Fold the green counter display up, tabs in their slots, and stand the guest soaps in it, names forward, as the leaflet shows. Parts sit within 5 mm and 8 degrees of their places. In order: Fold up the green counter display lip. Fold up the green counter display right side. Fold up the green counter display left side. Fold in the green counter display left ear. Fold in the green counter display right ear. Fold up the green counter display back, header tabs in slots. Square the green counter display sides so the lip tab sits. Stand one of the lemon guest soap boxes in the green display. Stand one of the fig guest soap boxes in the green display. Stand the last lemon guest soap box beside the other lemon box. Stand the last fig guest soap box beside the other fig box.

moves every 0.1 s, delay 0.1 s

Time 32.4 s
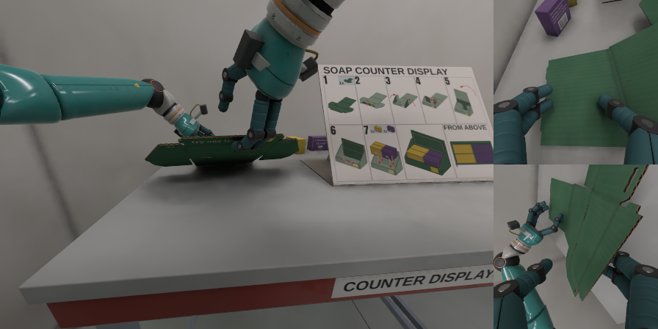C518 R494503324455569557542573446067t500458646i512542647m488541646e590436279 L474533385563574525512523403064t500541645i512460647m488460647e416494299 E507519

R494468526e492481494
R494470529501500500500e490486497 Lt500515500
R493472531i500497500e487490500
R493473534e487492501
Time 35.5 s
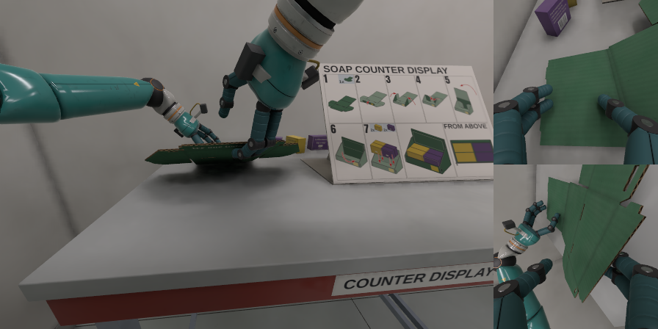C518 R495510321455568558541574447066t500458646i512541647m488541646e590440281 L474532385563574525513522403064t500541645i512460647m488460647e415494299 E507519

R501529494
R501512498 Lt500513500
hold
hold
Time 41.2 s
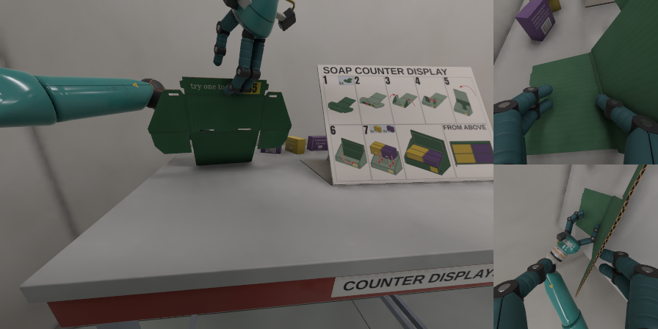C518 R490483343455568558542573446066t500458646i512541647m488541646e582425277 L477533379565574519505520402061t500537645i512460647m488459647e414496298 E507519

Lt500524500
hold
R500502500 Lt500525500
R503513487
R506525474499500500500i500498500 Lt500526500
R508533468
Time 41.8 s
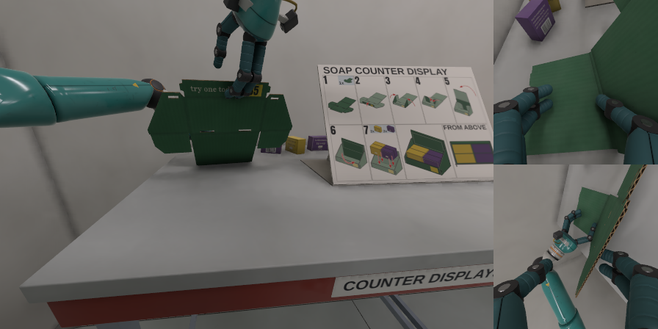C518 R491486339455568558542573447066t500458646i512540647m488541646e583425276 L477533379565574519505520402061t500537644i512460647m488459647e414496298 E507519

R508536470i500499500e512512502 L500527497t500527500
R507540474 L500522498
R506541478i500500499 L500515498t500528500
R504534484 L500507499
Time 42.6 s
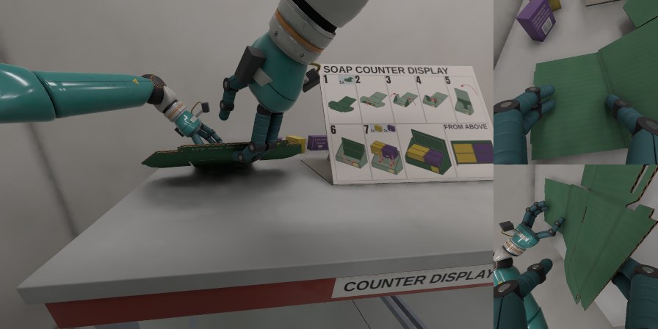C519 R495509321455568558541574447066t500458646i512541646m488541646e589438280 L477532378563575519505521402064t500547646i512466646m488466646e413494298 E507519

R501503501499500499500 Lt500502500i500489501m500489501
hold
hold
hold
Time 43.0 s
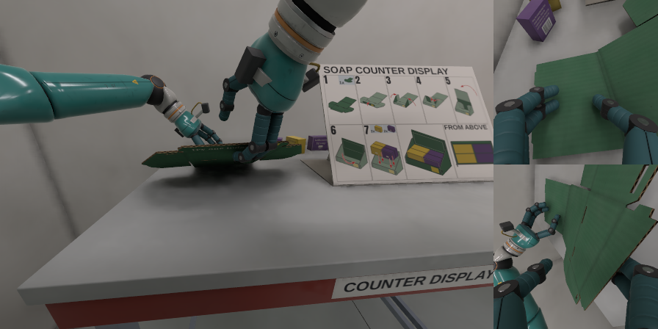C519 R495509322455568558542573446066t500458646i512541646m488541646e589437279 L477532378563575520505522403059t500539645i512462646m488463646e413495297 E507519

hold
R500502499 L500503499
R500502498 L500504499
L500504500
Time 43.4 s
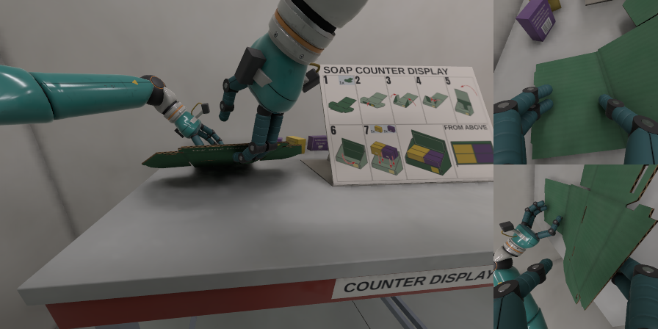C519 R495509321455568558542573446066t500458646i512541646m488541646e589438279 L477532378563575520505522403065t500542645i512459646m488460646e413495297 E507519

hold
hold
L498500504498497499500t500503500i500497500m500497500
L496498508496493498500t500513500i500488500m500488500
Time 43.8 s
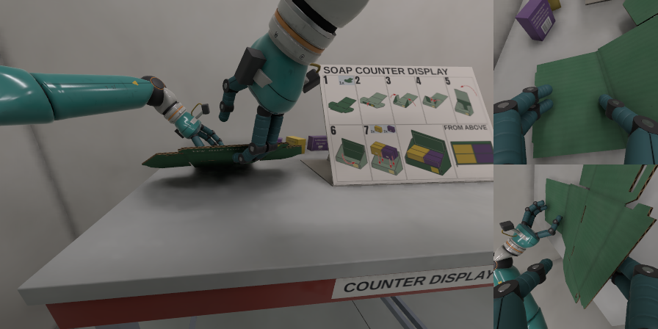C519 R495509321455568558542573446066t500458646i512541646m488541646e589438279 L477533378563575520505521402065t500542645i512459646m488460646e413495297 E507519

L496495510496492497500t500522500i500480500m500480500
L496496508496493498500t500518500
R500501500 L497499505497495499500t500510500i500489500
L499502502
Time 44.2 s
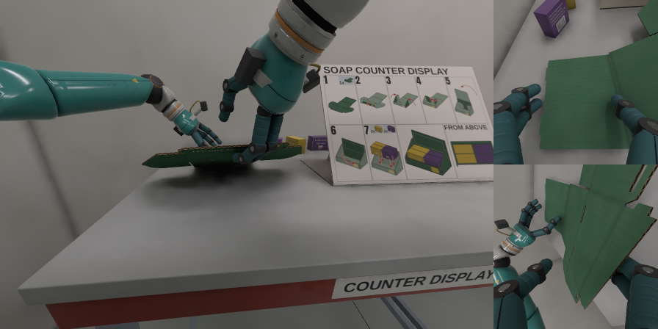C519 R495509321455568558542573446066t500458646i512541646m488541646e589438279 L475531382563574522516515402103t500561646i512441647m488442647e414493298 E507519

hold
L500502500
hold
hold
hold
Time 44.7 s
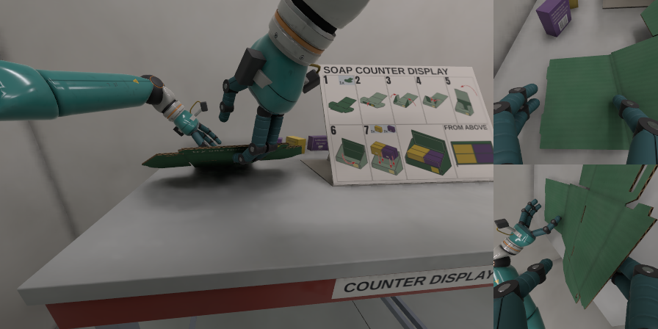C519 R495510321455568558542573446066t500458646i512541646m488541646e589438279 L475531382563575522517515403106t500563646i512439647m488440646e415493298 E507519

hold
L500500500
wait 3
L500502500
L500504500
L500507499
L500508500
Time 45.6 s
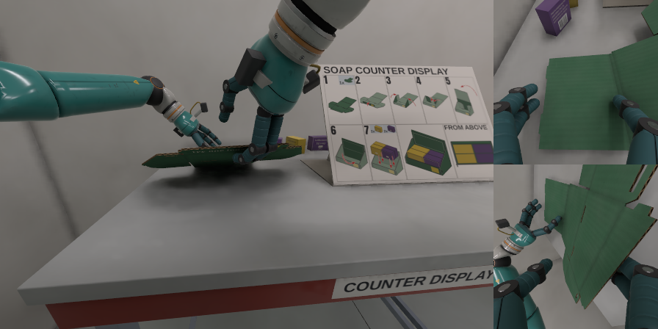C519 R495510321455568558542573446066t500458646i512541646m488541646e589438279 L475532382563575522517515403106t500563646i512439647m488440646e415494298 E507519

L500508500
L500509500t500499500
L500512500
L500514500501500501500
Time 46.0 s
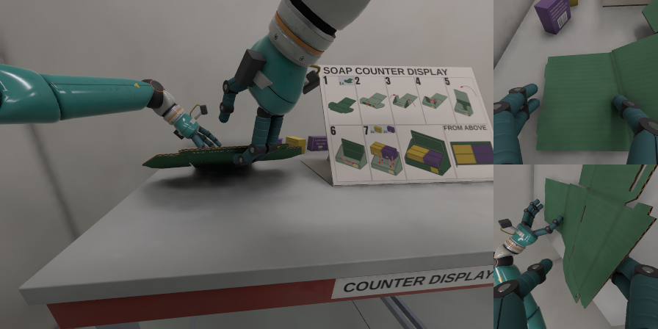C518 R495510321455568558542573446066t500458646i512541647m488541646e589438280 L475533383564574522517514402106t500563645i512439647m488440646e415494298 E507519

L500517500
L500519500t500498501
L500521500
L500522501
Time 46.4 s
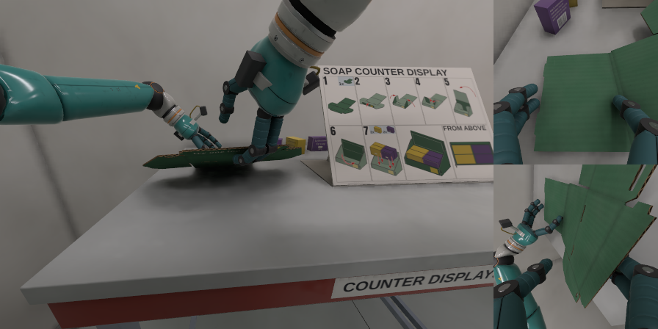C518 R495510321455568558542573446066t500458646i512541647m488541646e589438280 L475534383565573520517512402106t500562645i512439647m488440646e417494299 E507519

L500522501
hold
hold
L500512501
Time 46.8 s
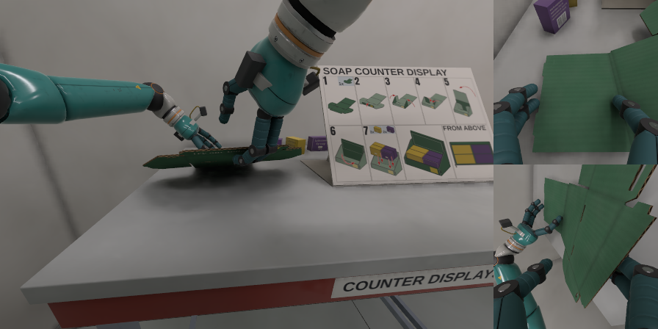C518 R495510321455568558542573446066t500458646i512541647m488541646e589438280 L475534383566573519517510402106t500562645i512439647m488440646e418494300 E507519

L500504500
L500498500505500504500
L500494498504500503500t500500501
L500493497503500502500
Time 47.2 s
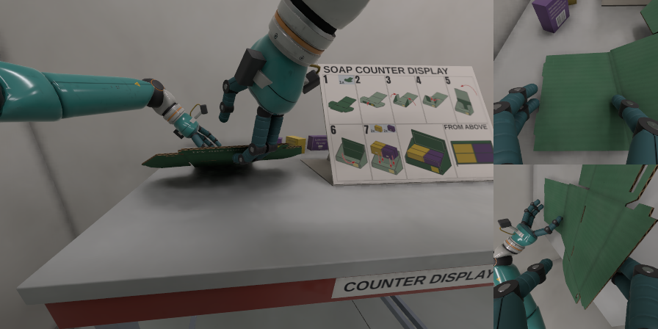C519 R495510321455568558542573446066t500458646i512541647m488541646e589438280 L475533382563575520517512402105t500561646i512439647m488439646e416493299 E507519

L500495497501499502500t500501500
hold
Lt500501499
hold
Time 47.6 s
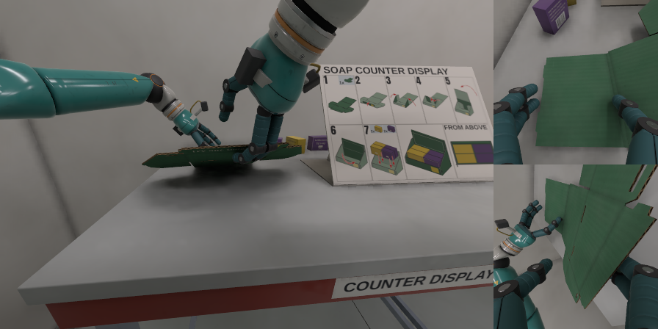C519 R495509321455568558542573446066t500458646i512541647m488541646e589438279 L475531381561576521517514402106t500562646i512439647m488439646e414493298 E507519

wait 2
L500504500
L500507500
L500508500
L500508500
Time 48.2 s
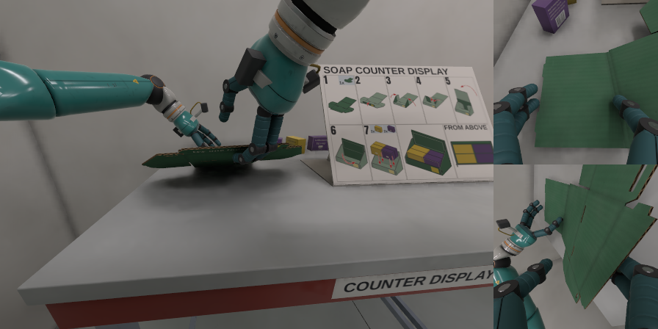C519 R495510321455568558542573446066t500458646i512541647m488541646e589438279 L475532381561576522517514402106t500562645i512439647m488439646e414494298 E507519

L500510499
L500512499
L500515500
L500518500t500500501
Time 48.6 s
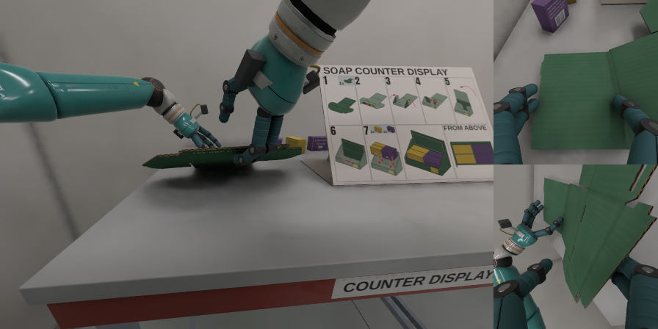C518 R495510321455568558542573446066t500458646i512541647m488541646e589438280 L475533381562575521517513402106t500562645i512439647m488439646e415494298 E507519

L500520500
L500521500
L500522500
L500522500
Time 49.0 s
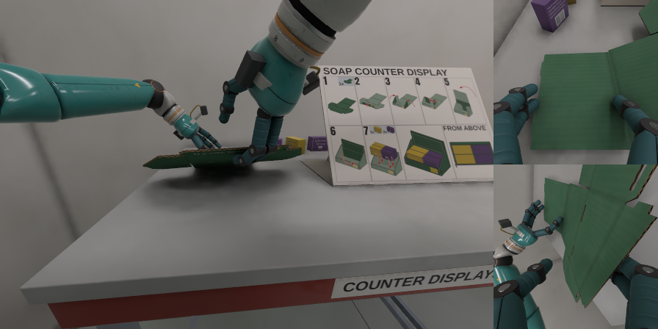C518 R495510321455568558542573446066t500458646i512541647m488541646e589438280 L475534381564575519517510402106t500562645i512439647m488439646e416494299 E507519

L500522499
hold
L500522500
Lm500500501
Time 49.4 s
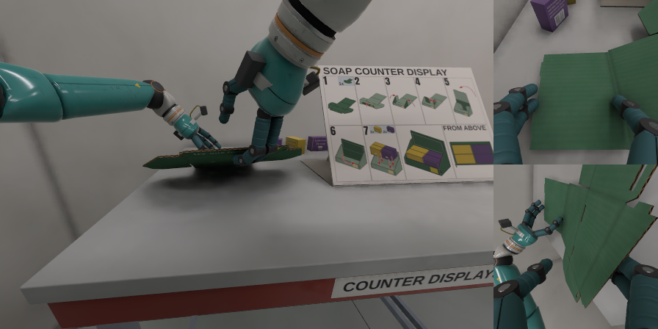C518 R495510321455568558542573446066t500458646i512541647m488541646e589438280 L475534381564575518517509402106t500562645i512439647m488439646e416494299 E507519

L500522500505500504500
L500520500t500501502
L500514500
Ri500499500 L500507500m500501500
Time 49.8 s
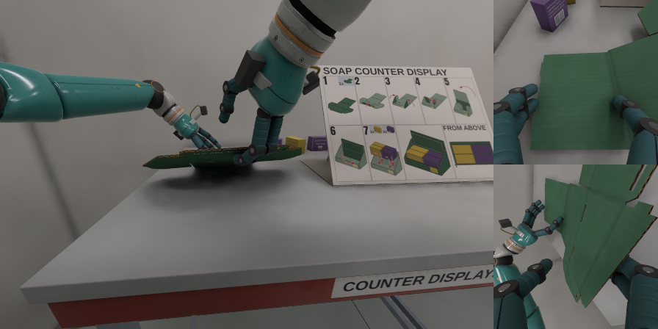C518 R495510321455568558542573446066t500458646i512541647m488541646e589438280 L475534381564575518517509402106t500562646i512439647m488438647e416494299 E507519

L501502499
L502500498t500501500i500501500m500499500
L502502498t500497500i500504501m500502501
L501507498t500493500i500507501m500505501
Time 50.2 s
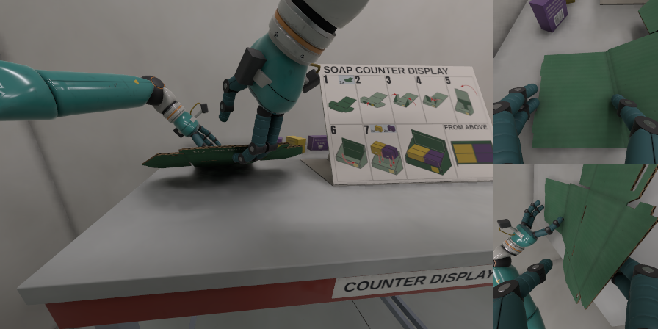C519 R495509321455568558542573446066t500458646i512541647m488541646e589438279 L475532380562576520517512402105t500561647i512439647m488439647e414493298 E507519

L500514499t500491500i500507501m500507501
L500519500t500503498i500497499m500499499
L499520501i500495499
Lt500505499m500495499
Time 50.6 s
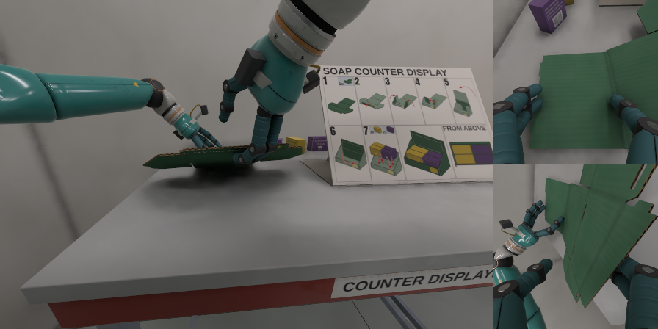C518 R495510321455568558542573446066t500458646i512541647m488541646e589438280 L475533381563575520517512402101t500559645i512442647m488441647e414494298 E507519

Lt500505500m500497499
L499518499t500505500m500498499
Lm500498499
L499520499t500505500
L499522499t500506500m500499500
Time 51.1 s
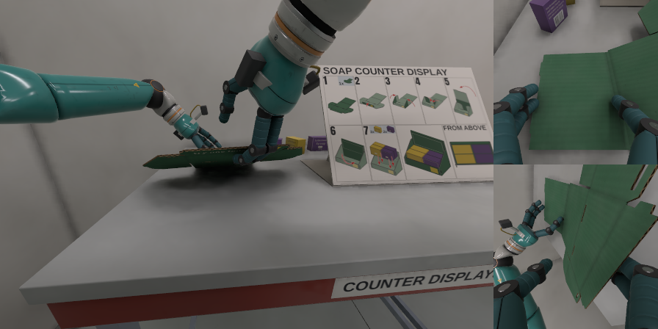C518 R495510321455568558542573446066t500458646i512541647m488541646e589438280 L475533381563575519518511402104t500560645i512440647m488439646e415494298 E507519

L499523499
L499524499
L499525499
Lt500506500m500501500
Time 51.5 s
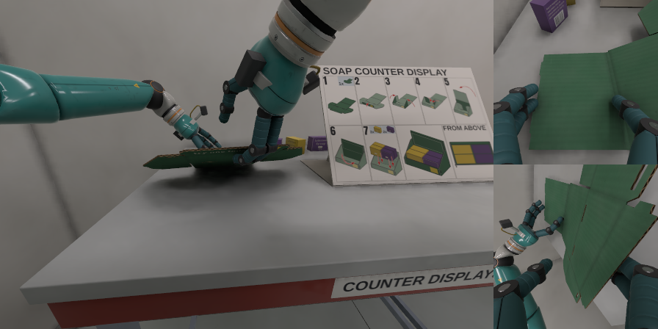C518 R495510321455568558542573446066t500458646i512541647m488541646e589438280 L475534381564574519518510402105t500561645i512440647m488438646e415494299 E507519

Lt500506501
L500526498t500507501m500501501
L500526498m500501501
hold
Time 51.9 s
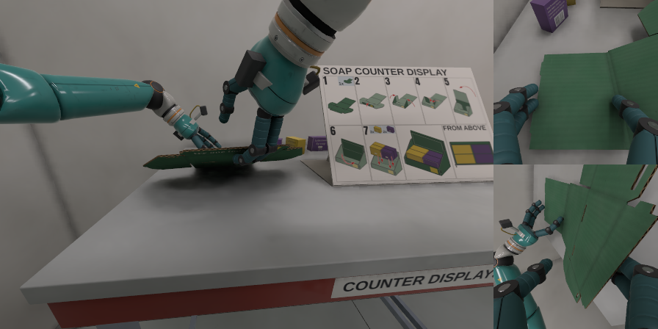C518 R495510321455568558542573446066t500458646i512541647m488541646e589438280 L475534381564574519518509402105t500561646i512440647m488438646e416494299 E507519

Lt500507499
Lm500501500
R500497503
R500483507 Lt500508499
R499468512 Lm500501500
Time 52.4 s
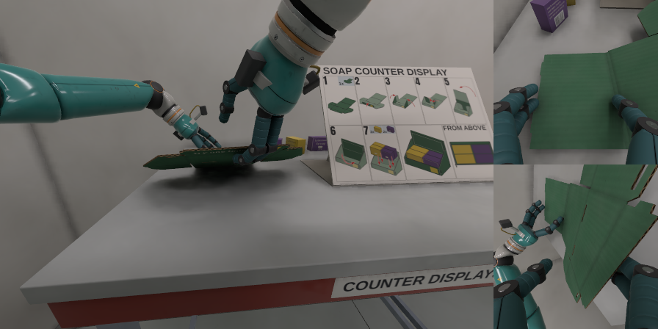C518 R495509321455568558542573446066t500458646i512541647m488541646e589438280 L475534381565574518518509402105t500561646i512440647m488439647e416494299 E507519

R497462517500500501500e499474488 Lt500508499
R495463522e495474489 Lt500508498
R494466527e491478492
R493469530i500498500e489483495
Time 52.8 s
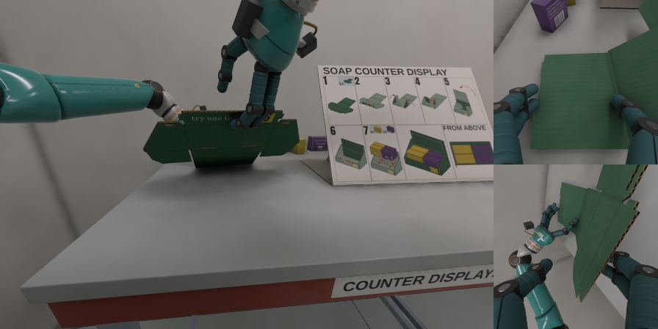C518 R494495327455568558542573446067t500458646i512542647m488541646e588428276 L475533381565574518518509402105t500561646i512440647m488439647e416494299 E507519

R493472533e486489499 Lm500499500
R492475536e486494502
R492477538501500500500i500497500 Lt500509499
R492482536
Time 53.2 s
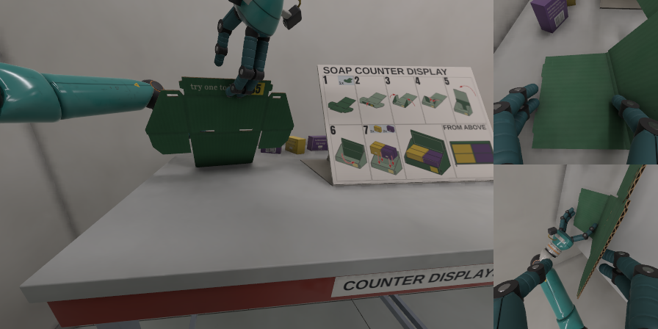C518 R490481342455568557542573446067t500458646i512542647m488541646e581423276 L475533381565574518518509402105t500561645i512440647m488439647e416494299 E507519

R496491523
R499497510 Lt500510499
R500500503
hold
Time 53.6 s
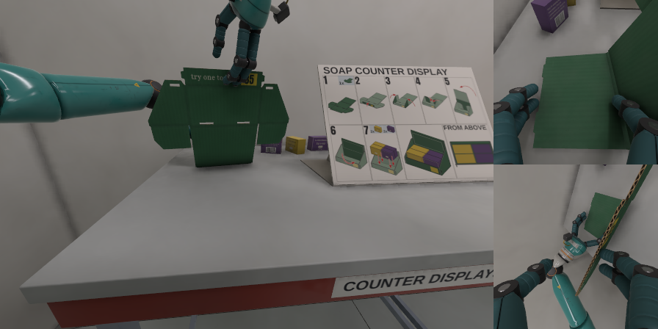C518 R489477350455568557542573446066t500458646i512541647m488541646e578424277 L475533381565574518518509402105t500561645i512440647m488439647e416494299 E507519

Lt500511499
Ri500497499
R500500503 Lt500511498
R500500504
Lt500512498
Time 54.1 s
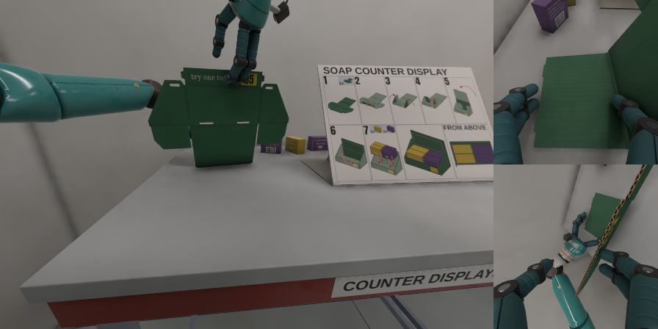C518 R489477350455568558542573446066t500458646i512541646m488541646e578424277 L475533381565574518518509402105t500561646i512440647m488439647e416494299 E507519

Ri500498500
hold
hold
R499498510
R497496517
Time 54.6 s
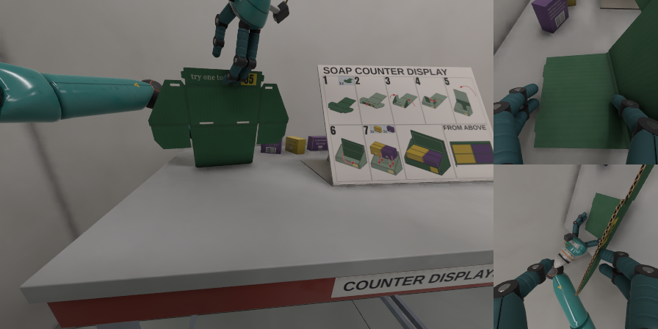C518 R488477351455568558542573446066t500458646i512540646m488541646e577425278 L475533381565574519518509402105t500561646i512440647m488439647e416494299 E507519

R496496520i500498501 Lt500512497
R496497519i500499501
R498498513 Lt500512497
hold
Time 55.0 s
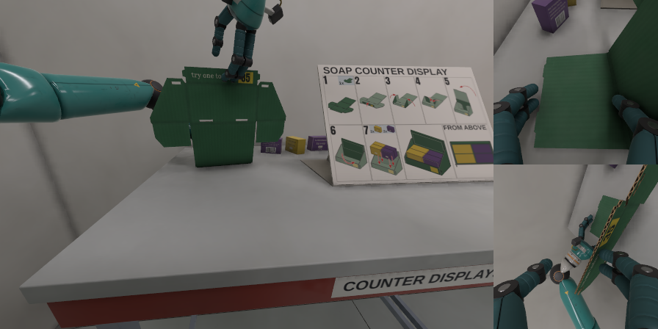C518 R487475357455568557542573446066t500458646i512541647m488541646e574427280 L475533381565574519518509402105t500562645i512440647m488439647e416494299 E507519

Lt500512498
hold
R501502500
R504506485
R508511469e516485487 Lt500513497
